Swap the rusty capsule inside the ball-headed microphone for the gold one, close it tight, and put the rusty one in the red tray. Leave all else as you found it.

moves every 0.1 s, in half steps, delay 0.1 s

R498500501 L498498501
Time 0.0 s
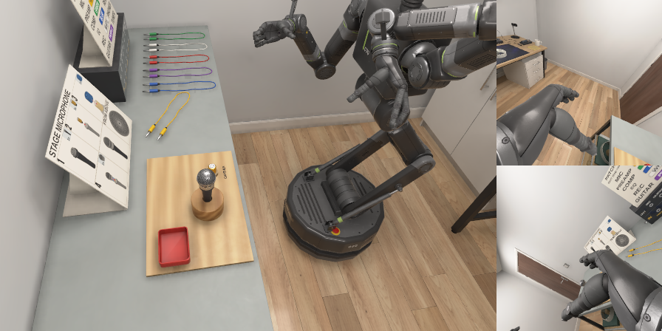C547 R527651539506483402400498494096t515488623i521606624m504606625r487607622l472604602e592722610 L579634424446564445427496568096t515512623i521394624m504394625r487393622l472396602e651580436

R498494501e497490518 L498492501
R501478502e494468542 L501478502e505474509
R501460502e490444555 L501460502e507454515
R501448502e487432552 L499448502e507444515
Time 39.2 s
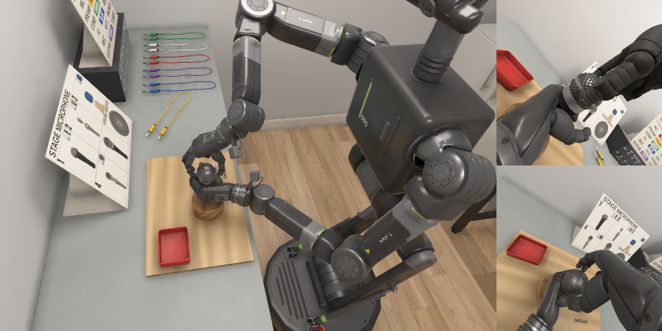C547 R477690418500600500406500534064t515507624i523586626m507586626r490540563l478540557e506611482 L467704430434493575575500566007t515484624i517462588m505462571r490466565l480468564e576703361

R502496499500628500500r500500502l501499502e496524403
R504498499502626499500r500500502l501499502
R504498499502624499500
R504498499500624500500e506526429
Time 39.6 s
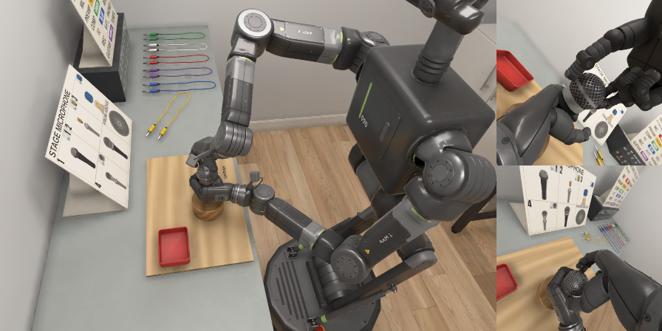C547 R478690418500600500466500594064t515507624i523586626m507586626r490540566l479539559e505617465 L467704429434493575575500566007t515484624i517462588m505462571r490466565l480468564e576703361

R502500501500624500500e509516439
R502498499500624500500e508520450
R502498499500624500500
R502498501500624500500
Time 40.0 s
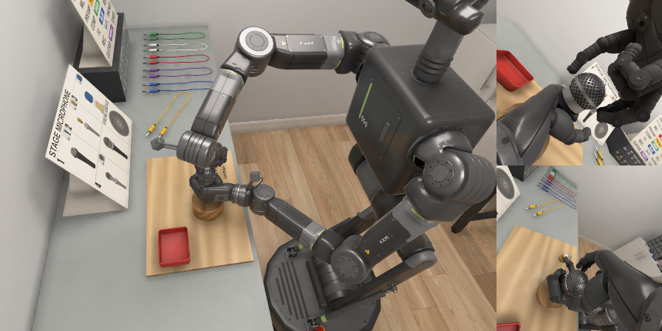C547 R478690417500600500539500592064t515507624i523586626m507586626r490540566l479539560e507622456 L467704429434493575575500566007t515484624i517462588m505462571r490466565l480468564e576703362

R501498502500626500500
R501498502500624500500
R501498502500620500500
R503498503500606500500
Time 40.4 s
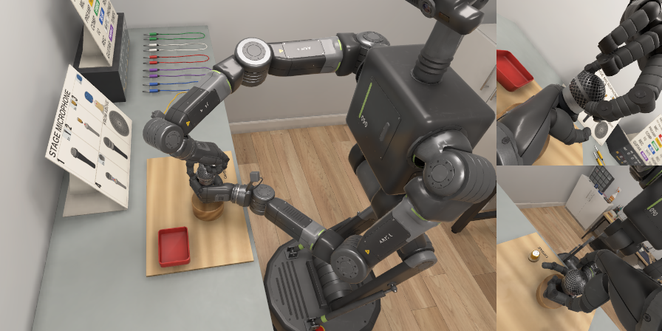C547 R478690417500600500595500531064t515507624i523586626m507586626r490540566l479539560e505628462 L467704429434493575575500566007t515484624i517462588m505462571r490466565l480468564e576703361

R502496501501590502500e492492578
R502496501501566502500
R502496499498548501500
R504498499498526501500
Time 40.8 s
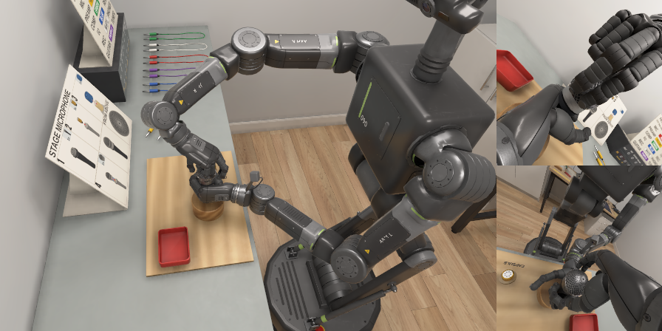C547 R478690418500600501597500474064t515507624i523586626m507586626r490540566l479539560e504626475 L467704430434493575575500566007t515484624i517462588m505462571r490466565l480468564e576703361

R504498499500510500500
hold
hold
Rt500503500i500499500m500497500
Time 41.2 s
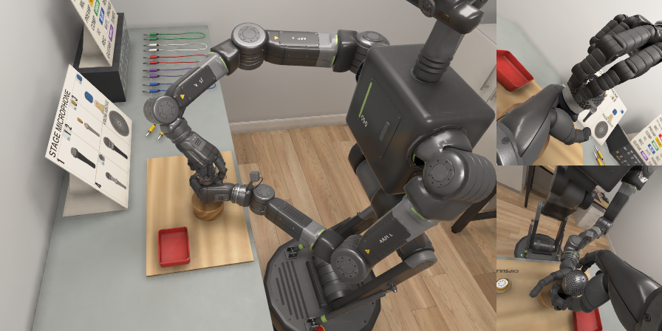C547 R478690418500600500594500466064t515507624i523586626m507586626r490540566l479539560e504626476 L467704430434493575575500566007t515484624i517462588m505462571r490466565l480468564e576703361

R502498499500498500500t500505500i500497500m500495500
R502498499500496500500m500495500
R502498499500494500500t500504500i500497500m500495500
R504498499500492500500t500504500i500496500m500494500
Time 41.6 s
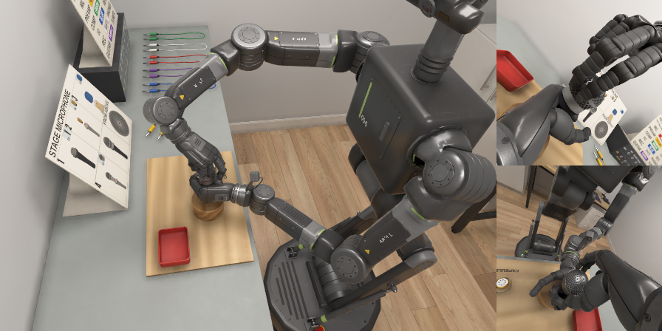C547 R478690418500600500595500469055t515512624i523583626m507580626r490540566l479539560e504627475 L467704430434493575575500566007t515484624i517462588m505462571r490466565l480468564e576703361

R504498499501490502500t500504500
R502498499501486502500t499499500i500496500m500494500
R502496501500480500500i500495500m500500499
R502498501500468500500i500495500
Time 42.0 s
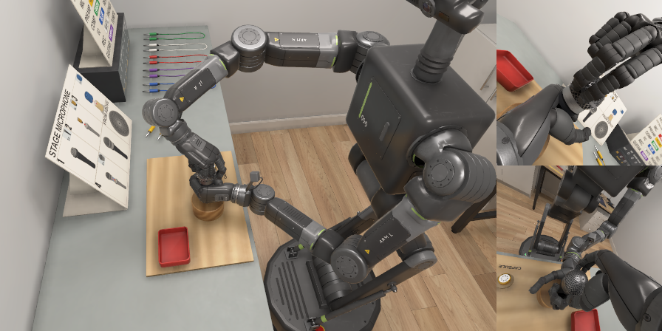C547 R478690418500600500597500478051t515512625i523579626m506577626r490540566l479539560e504627473 L467704430434493575575500566007t515484624i517462588m505462571r490466565l480468564e576703362

R502498499500456500500i500498500
R502498499500436500500t500509499i500496499m500494499r500500499l500500499
R502498499500420500500t501517498i499493499m500490499r500500497l500500497
R504498499501402502500t501523496i499489498m499487497l501500497
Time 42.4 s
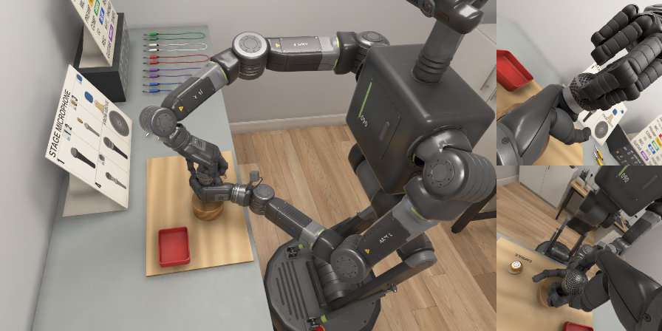C547 R478690418500600500598500519049t515513624i523577626m506577625r490540565l479539559e505627463 L467704430434493575575500566007t515484624i517462588m505462571r490466565l480468564e576703362

R504496499501390502500r500500497
R502496499501382502500t501522496i499488498m500487497r500500497l501501497
R502496499500382500500
R502496499500382500500r500500497
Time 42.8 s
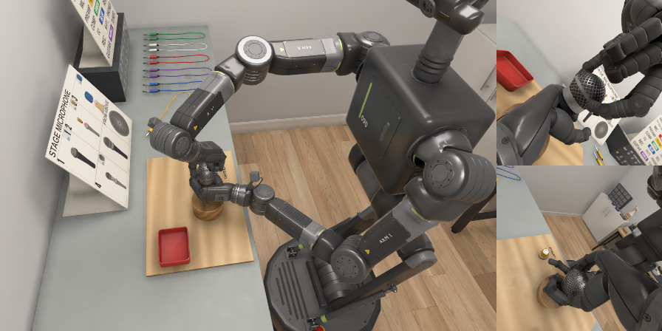C547 R478690418500600499548501588047t515514624i523577625m506577625r491540561l479540555e507623456 L467704429434493575575500566007t515484624i517462588m505462571r490466565l480468564e576703362

R502498499500382500500r500500497l500500498e500456515 Li500499500
R502498499500384500500
R502496501500384500500t500522496r499501497l500500498
R502496499500384500500 Li500498499
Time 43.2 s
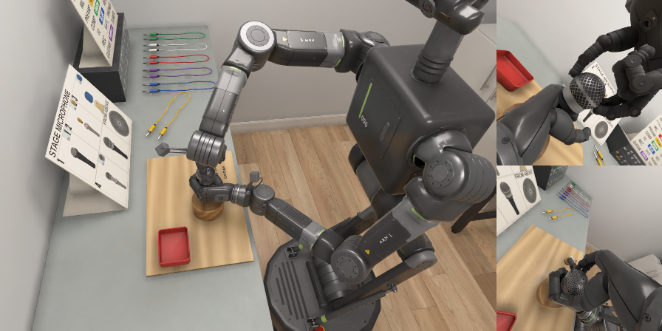C547 R478690418500600500479500598047t515514624i523577625m506576625r491540558l479540553e506614462 L467704429434493575575500566007t515484624i517462588m505462571r490466565l480468564e576703361

R502496499500384500500
R502498499500384500500r500501499l500501499e499472573
R504498499500384500500e499486588
R504496499500384500500
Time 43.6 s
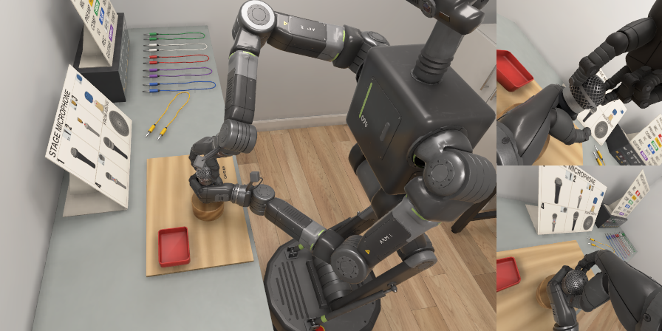C547 R478690418501600500415501552047t515514624i523577625m506576625r490541557l478541552e506608476 L467704429434493575575500566008t515484624i517460587m505462571r490466565l480468564e576703361

R502496499500384500500r500502499l500501499
R502496499498382501500
R504496499498384501500
R504494499498396501500e521492577
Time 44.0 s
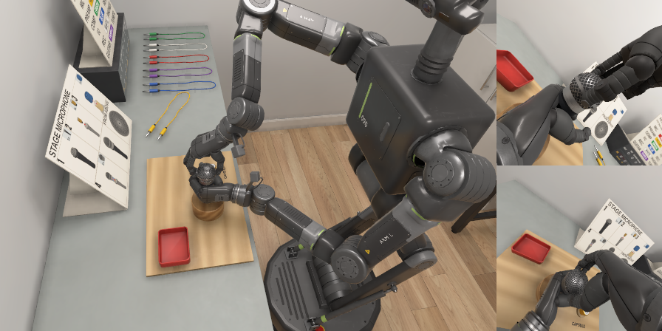C547 R477690418501600500403501475047t515514624i523577625m506576625r490543556l478542551e509607495 L467704430434493575575500566008t515484624i517460587m505462571r490466565l480468564e576703361

R504492499500412500500
R504490499500432500500
R503490497500452500500e509496524
R501492498498474501500e505504517
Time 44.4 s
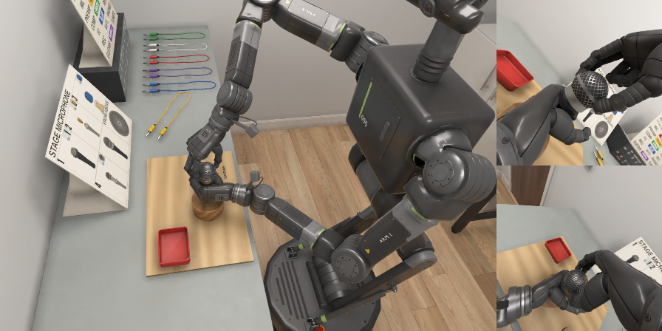C547 R478688418500600501427500432047t515514624i523577625m506576625r490543556l478542551e512605503 L467704430434494575575500566008t515484624i517460587m505462571r490466565l480468564e576703362

Re502504508
hold
hold
hold
R502488499
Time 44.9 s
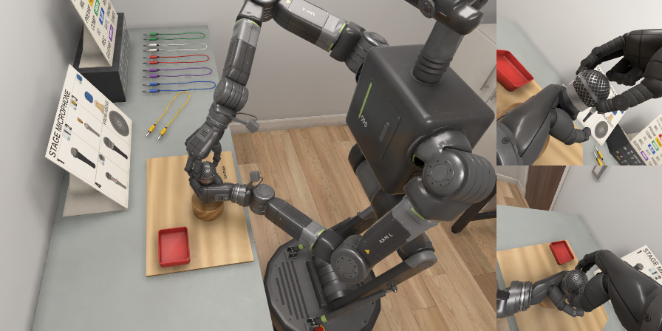C547 R478688418500600500430500429047t515514624i523577625m506576625r490543556l478542551e512605504 L467704430434493575575500566008t515484624i517460587m505462571r490466565l480468564e576703361

R501476498
R500456500
R497442505
R483436520500504500500
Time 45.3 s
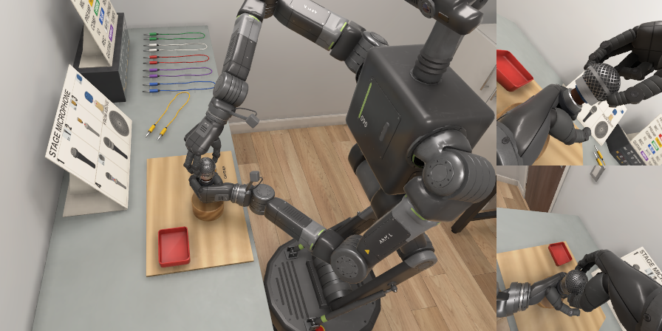C547 R477681418500600500429500429047t515514624i523577625m506576625r490543556l478542551e514601506 L467704430434493575575500566008t515484624i517460587m505462571r490466565l480468564e576703361

R465442536502508499500
R443464559502512499500
R428492574500514500500
R424530581500516500500
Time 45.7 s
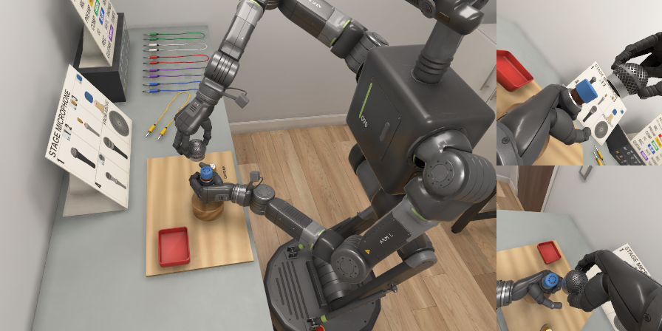C547 R464674431500600500424500435047t515514624i523577625m507576625r490543556l478542551e517600512 L467704430434493575575500566008t515484624i517460587m505462571r490466565l480468564e576703361

R429558576500516500500
R440584564500514500500e488564516
R449598553501510502500e486570510
R463606538501508502500e485564498
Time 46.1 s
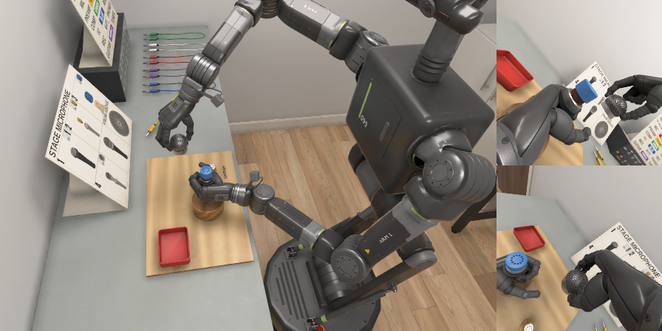C547 R453689442501600500419500442047t515514624i523577625m507576625r490543556l478542551e516611516 L467704430434493575575500566008t515484624i517460587m505462571r490466565l480468564e576703361

R473606529501506502500
R483600520500504500500
R489590512
R495580506501502502500
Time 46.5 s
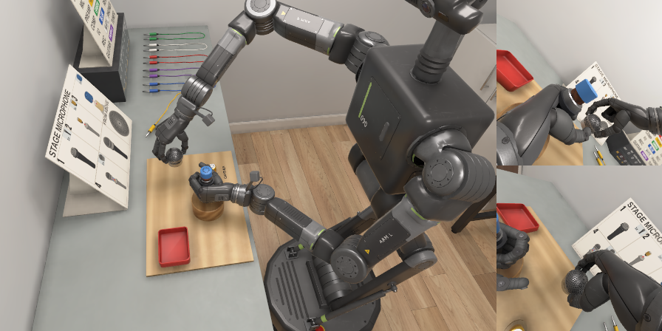C547 R448710447501600500417501444047t515514624i523577625m507576625r490543556l478542551e513623513 L467704430434493575575500566008t515484624i517460587m505462571r490466565l480468564e576703361

R499570502t502522496m499487496
R501558502
R500544500
R502530499
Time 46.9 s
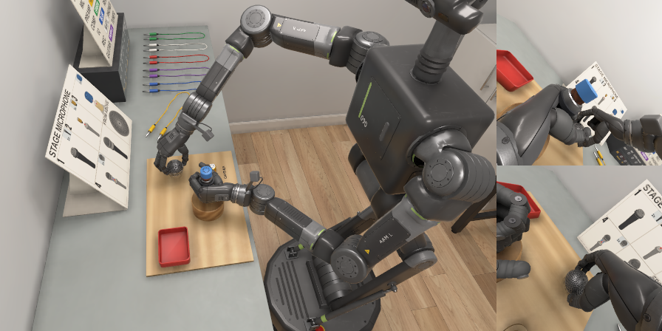C547 R448723448500600500417500445047t515514624i523577625m506576625r490543556l478542551e511631510 L467704430434494575575500566008t515484624i517460587m505462571r490466565l480468564e576703361

R501518498
hold
R502500499
hold
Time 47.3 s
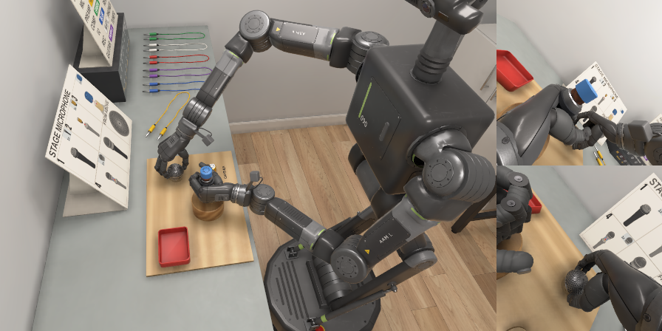C547 R448725448500600500417500445047t516514624i523577625m506576625r490543556l478542551e511633509 L467704430434493575575500566008t515484624i517460587m505462571r490466565l480468564e576703361

Rt500522496i500489498
R504498499
hold
hold
Rt500512499i499495500m500493499
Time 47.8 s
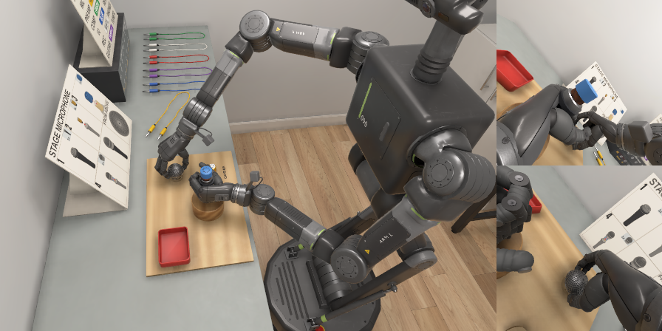C547 R448725448500600500417500445049t515513624i524577626m506576625r490543556l478542551e511633510 L467704430434493575575500566008t515484624i517460587m505462571r490466565l480468564e576703361

R502496499t501500500i499500500m500499500
Rt500499500i500501500m500501500
R502496499t500499500i500502500m500502500
Rt500499500i500502500m500502500
R503494497t500498500i500503500m500503500
R503486497t500493500i500508500m500508500r500499504l500499503
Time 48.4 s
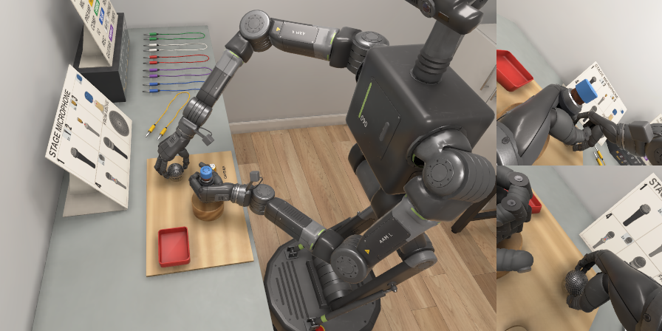C547 R448725448500600500417500445053t515511624i524579626m506579625r490543556l478542551e511632510 L467704430434493575575500566008t515484624i517460587m505462571r490466565l480468564e576703361

R501476498t500495500i500507500
R502456499t500498500r500498507l501498506
R503438497499500502500l500499503e507460515
R507418496498500507500r500500503
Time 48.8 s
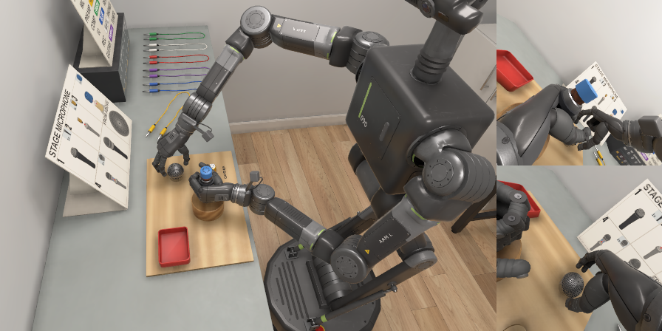C547 R448718448500600500417499445064t515507624i524586626m506586625r490541562l478540556e512628512 L467704430434493575575500566008t515484624i517460587m505462571r490466565l480468564e576703361

R512404492498500513500r500500502l500500502
R523392485495500525500r500500502
R532384476491500532500
R545386463488500537500r500500502l500500502
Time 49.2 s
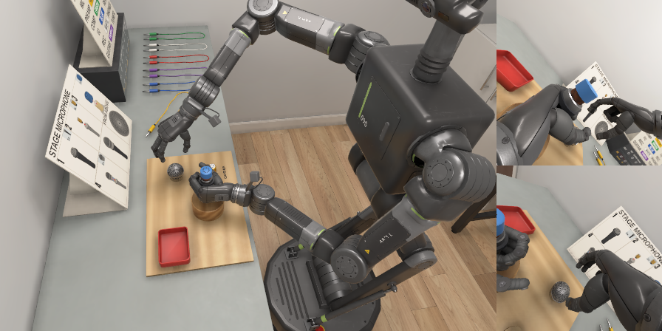C547 R451697445485599496418485445064t515507624i524586626m506586625r490541565l478540558e517622521 L467704430434493575575500566008t515484624i517460587m505462571r490466565l480468564e576703361

R556394450486500538500r500499501
R568412435486500529500
R575432425490500516500l501499501
R579462416499498490500
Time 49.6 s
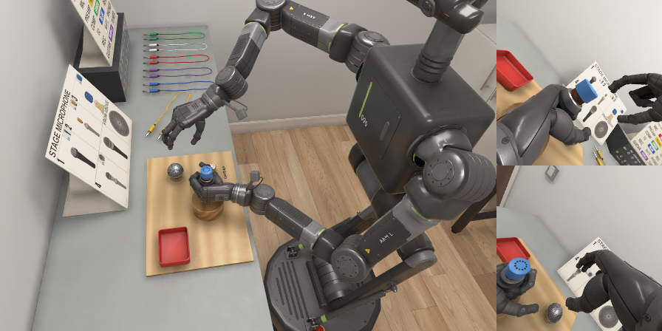C547 R462679434465593488423464448064t515507624i524586626m506586625r490540566l478539559e520623526 L467704430434493575575500566008t515484624i517460587m505462571r490466565l480468564e576703361

R576490414509498466500e459456433
R563520425517498453500e455450413
R546540444519500452500
R528544467515500466500
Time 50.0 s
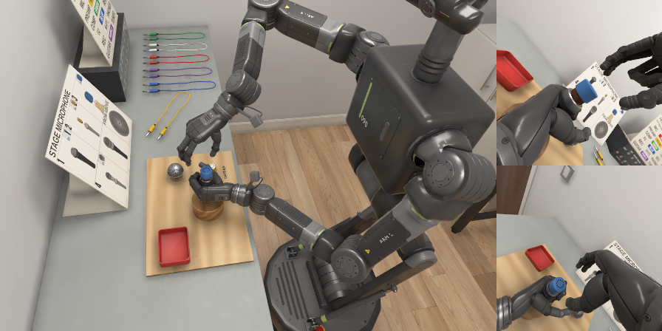C547 R476682420491600496417491445064t515507624i524586626m506586625r490540566l479539560e512616511 L467704429434493575575500566008t515484624i517460587m505462571r490466565l480468564e576704361

R514538485509500481500
R507530496
R504518499
R502508499500500500500
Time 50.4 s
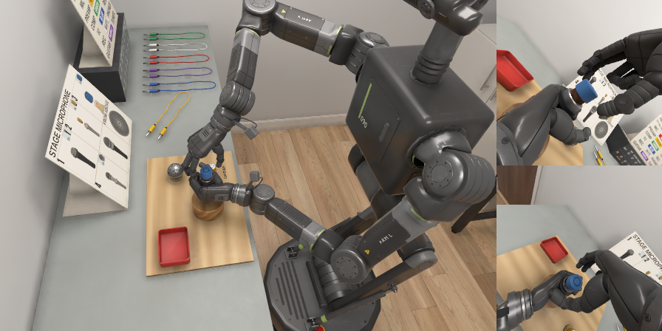C547 R478689418500600500416500445064t515507624i524586626m506586625r490540566l479539560e510617507 L467704430434493575575500566008t515484624i517460587m505462571r490466565l480468564e576704362

hold
R501498498
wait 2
Rt500505500i500495500m500495500
hold
R504498499500498500500t500505500m500495500
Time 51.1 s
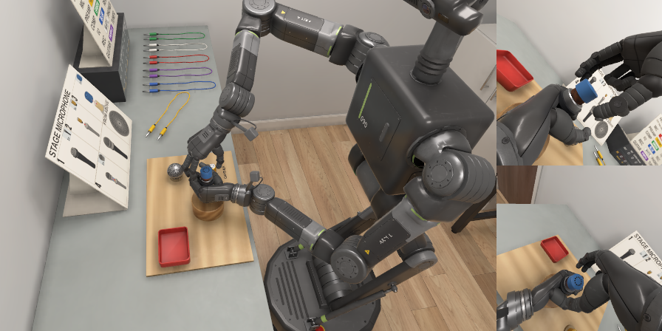C547 R478689418500600500416500445060t515509624i524584626m506584625r490540566l479539560e510618506 L467704430434493575575500566008t515484624i517460587m505462571r490466565l480468564e576704362

Rt500504500i500495500m501495500
Rt500504500i500495500m501495500
Rt500504500i500495500m500495500
Rt500504500i500495500m500495500
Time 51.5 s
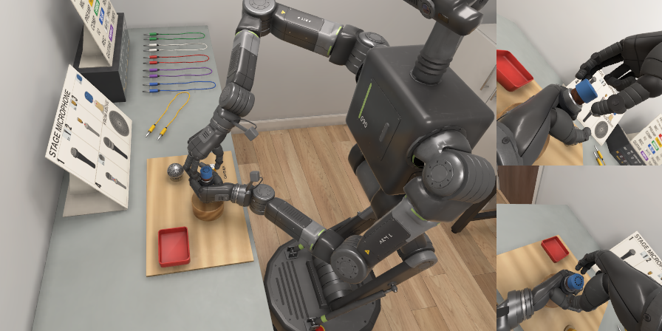C547 R478689418500600500417500444048t515514624i524578626m507578625r490540566l479539560e510618507 L467704430434493575575500566008t515484624i517460587m505462571r490466565l480468564e576704361

Rt500504500i500495500m500495500
Rt500504500i500495500m500495500
Rt500504500i500494500m500495500
Rt500504500i500494500m500495500
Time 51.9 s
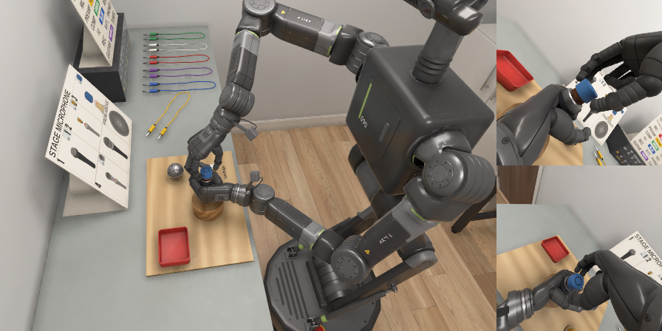C547 R478689418500600500417500444038t515519624i524572626m506572625r490540566l479539560e510618507 L467704430434493575575500566008t515484624i517460587m505462571r490466565l480468564e576704361

Rt500504500i500494500m500495500
R503496497500502500500t500505500i500494500m500495500
Rt500505500i500499500m500495500
R504488499t499500500i500498500m500499500
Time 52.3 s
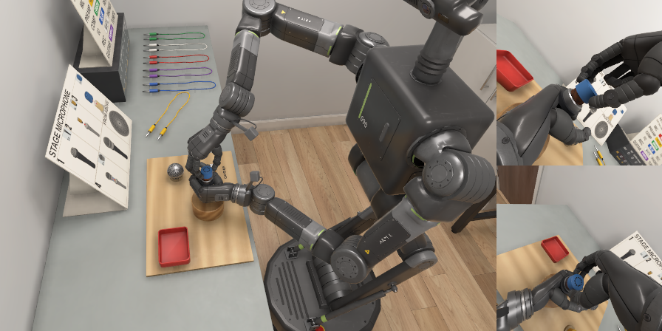C547 R478689418500600500416500445029t515523625i524566626m506567626r490540566l479539560e510618506 L467704430434493575575500566008t515484624i517460587m505462571r490466565l480468564e576704362

R502478501t500506499i499496499m500497499l500500499
R499458511t500510497i499492498m500495497r500500497l500500497
R497444526t501510498i499493498l501500497
R490444555t501510498i499493498m500494498r500500497
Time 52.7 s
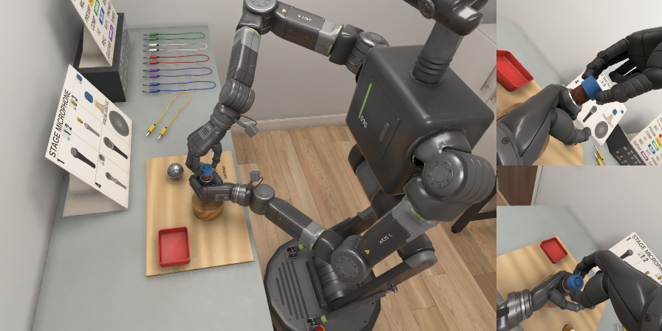C547 R477684419500600500416500445027t515524624i524565626m507566625r490540564l479539558e512614509 L467704430434494575575500566008t515484624i517460587m505462571r490466565l480468563e576704362

R485456582t501511498r500500497l501501497
R479484604r500500497
R478512615t501512497r500500497e555512584
R478542613r500500497l500500498
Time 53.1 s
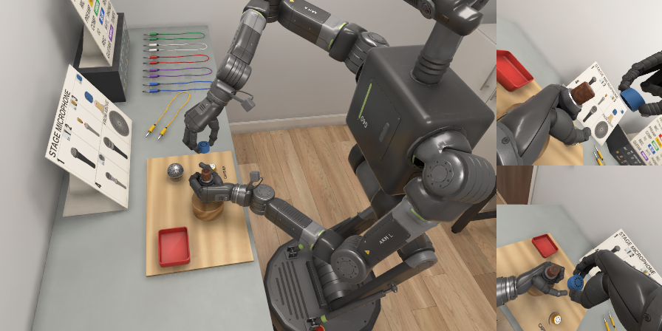C547 R474678436500600500416500445027t515524624i524565625m507565625r491540561l479540555e521614525 L467704430434493575575500566008t515484624i517460587m505462571r490466565l480468563e576703361

R479560603t502512497l500500498
R483584589r500501498l500500498
R486596577t502513497i499493498m499494497r499501498l500501498
R489604562t501514497
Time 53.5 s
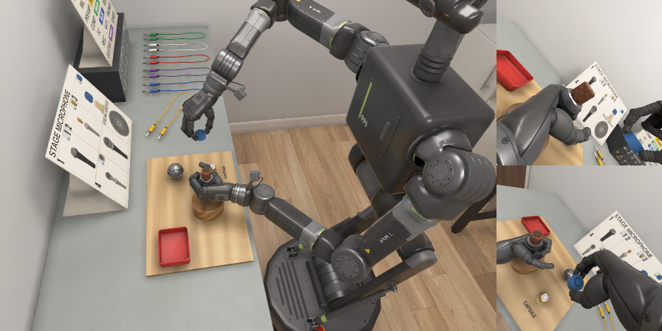C547 R469691456501600500416500445026t516524624i524565626m507566625r491540558l479540553e529622535 L467704430434494575575500566008t515484624i517460587m505462571r490466565l480468563e576703361

R493604546r499501499e504536505
R497598530l500501499
R498588520
R500578513m500494498r500502499
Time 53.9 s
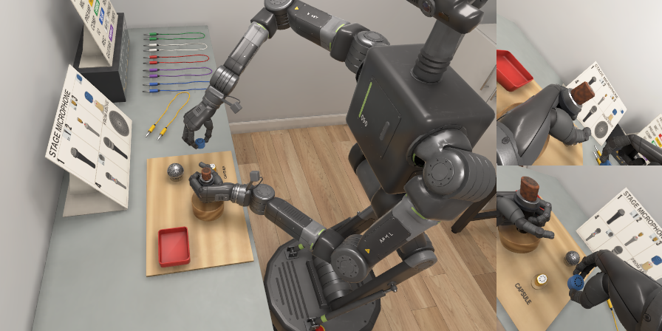C547 R467712465501600500417500445026t515524624i524565625m506565625r490541557l478541551e529629535 L467704430434493575575500566008t515484624i517460587m505462571r490466565l480468563e576703361

R500568506
R502556501
R502546499
R502530499
